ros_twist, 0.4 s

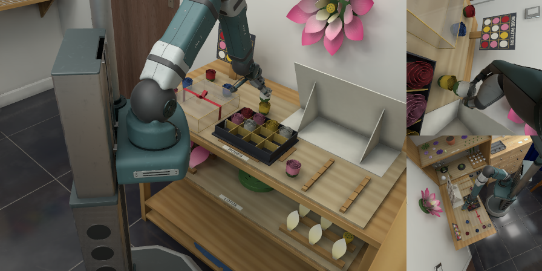R 503 421 133, 66 -4 -75, 7 100 1, 24, tips 15 18 124, 15 72 126, 6 43 69. Base. Camera 38 -822 859, 15 79 -59, 99 -15 5

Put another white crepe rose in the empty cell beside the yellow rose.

twist: {linear: {x: -0.065, y: -0.218, z: 0.004}, angular: {x: -0.01, y: 0.00, z: -0.22}}
gripper: {position: 0.009}
thumb: {thumb_x: 0.000, thumb_y: 0.000, thumb_z: 0.000}
index: {index_x: 0.000, index_y: 0.000, index_z: 0.000}
middle: {middle_x: 0.000, middle_y: 0.000, middle_z: 0.000}
cmd_vel: {linear: {x: 0.000, y: 0.000}, angular: {z: 0.000}}
